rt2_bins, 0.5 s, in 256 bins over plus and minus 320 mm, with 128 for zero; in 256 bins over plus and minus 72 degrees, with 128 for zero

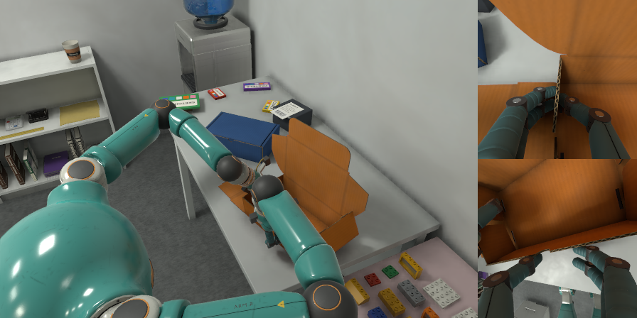R 496 -24 58, 18 29 -94, -10 -95 -31, 46, tips 0 -32 145, 12 32 147, -12 31 147. L 618 129 26, 67 7 -74, 10 -100 -1, 0, tips 0 7 145, 12 -7 146, -12 -7 146. Base. Camera 119 -612 855, 36 70 -62, 87 -49 -4

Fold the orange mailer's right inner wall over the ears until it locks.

0 129 128 128 128 128 128 157 128 128 128 128 128 128 128 128 128 127 128 127 130 104 128 255 128 128 128 128 128 128 128 128 128 128 128 128
